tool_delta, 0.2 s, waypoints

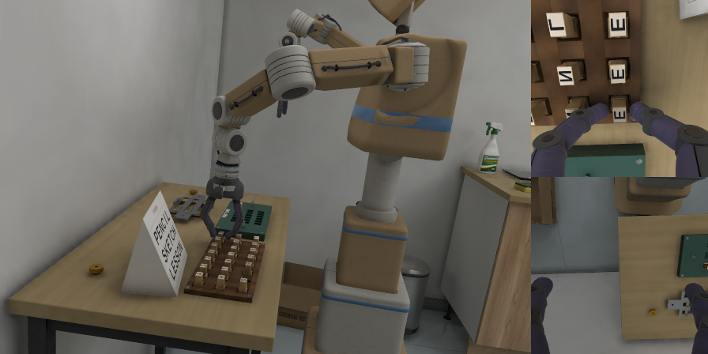R 73 135 1584, 0 100 0, -16 0 -99, 126, tips 0 -74 146, 0 74 147. L -68 407 1067, 0 100 0, -100 0 9, 20, tips 0 19 146, 0 -19 147. Base. Camera 443, 2 23 97, 99 -11 0

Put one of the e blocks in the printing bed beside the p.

R500500500 L499500500500500500499t500499500i500501500 B500500500
